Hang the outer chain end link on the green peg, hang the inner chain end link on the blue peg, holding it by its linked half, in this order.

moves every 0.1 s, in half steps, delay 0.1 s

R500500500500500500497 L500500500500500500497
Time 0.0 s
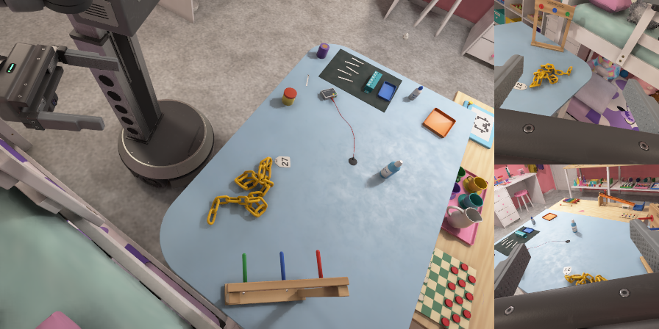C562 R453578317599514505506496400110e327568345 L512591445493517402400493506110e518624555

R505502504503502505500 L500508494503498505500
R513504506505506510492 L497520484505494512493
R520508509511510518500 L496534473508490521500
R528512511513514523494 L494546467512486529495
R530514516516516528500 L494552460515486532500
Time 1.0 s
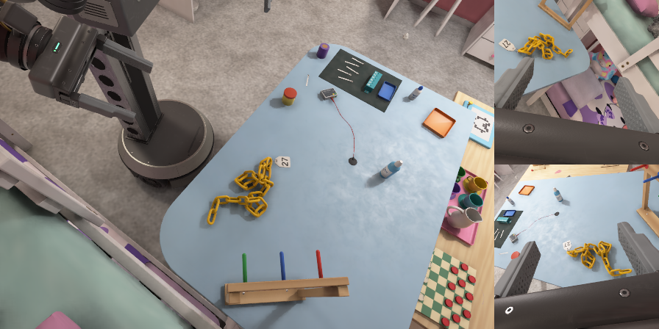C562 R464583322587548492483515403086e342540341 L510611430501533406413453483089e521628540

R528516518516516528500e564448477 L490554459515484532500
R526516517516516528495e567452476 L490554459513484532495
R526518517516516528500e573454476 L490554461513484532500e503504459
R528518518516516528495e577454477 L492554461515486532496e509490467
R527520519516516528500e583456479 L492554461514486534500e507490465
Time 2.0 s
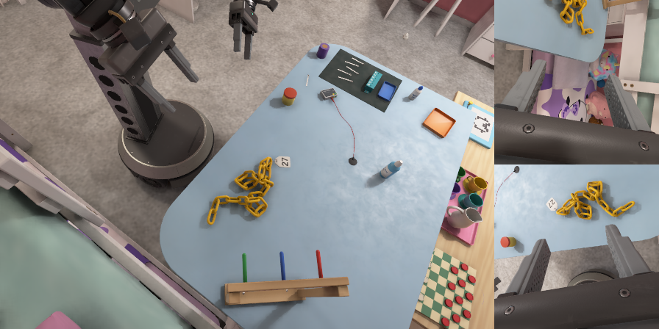C562 R478594331550586491446523419062e382519331 L505638409500556417461424449065e521631516

R525530519516516528500e590486487 L489552463512486533500
R525532521516516528496e592492490 L487552462513486532495
R525534521516516528500e592500490 L488552460515484532500
R527536521516516528496e592506490 L488552460514484534496
R527536521517516526500e590512489 L490552461514484534500
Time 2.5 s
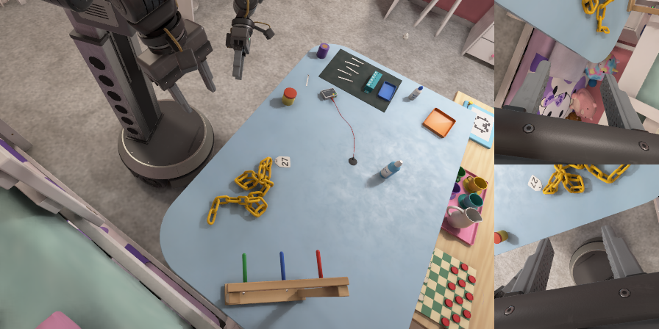C562 R484602336526597499430518431050e406517328 L502652399493564424491423436052e517635505

R527538521516516528496e590516489 L487554462515484532495
R524536523516516528500e589522491 L488552460513484532500
R524536523516516528496e589528493 L488550460513484532495
R527536521517516526500e583532496 L488550460512484533500
R527536521517516526500e583534498 L487550462514484534500
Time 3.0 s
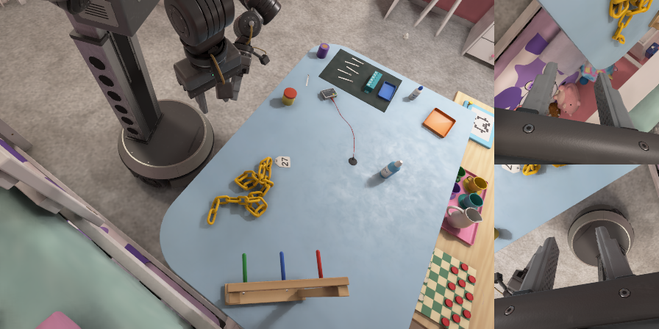C562 R491611342502599511418508443042e428523326 L499665389483569430521433429042e512639494

R523530520515514526500e573532501 L488546467512486529500
R518522516512512521500e557522506 L490534474510490522500
R510514509507508511500 L494522485506494513500
R503506505503502503497 L498508493503498505497
R499500504500500500497 L498500499500500500497
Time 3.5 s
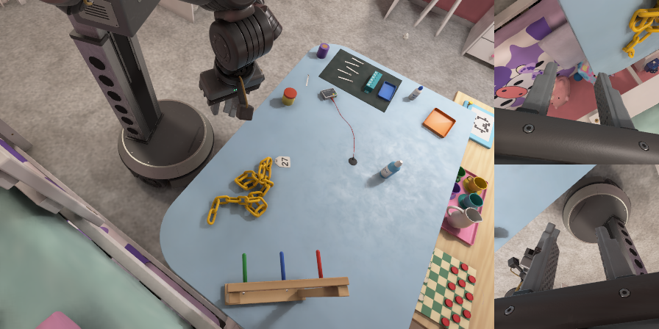C562 R495617345489597520413500451039e440528327 L497673384476571434538444426042e508640488

L498498499500500500497
hold
hold
hold
hold
hold
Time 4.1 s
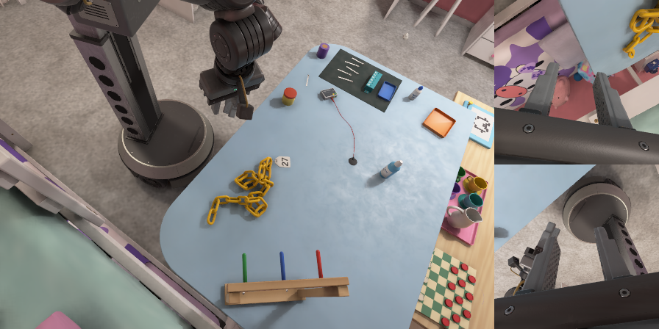C562 R495617345489598519413500451039e440528327 L497673383476571434538444426039e508640488

hold
R500500500 B504500498
B513500494
B526500488
B539499481
B550499476
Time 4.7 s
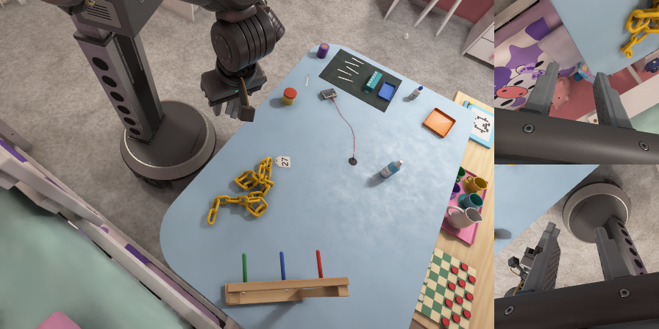C562 R498616342490598519412501453039e445528324 L501672380475571434536444426039e518640482

B558499473
R501502496 B563498472
B566498468
B565498470
R500500500 B562498472
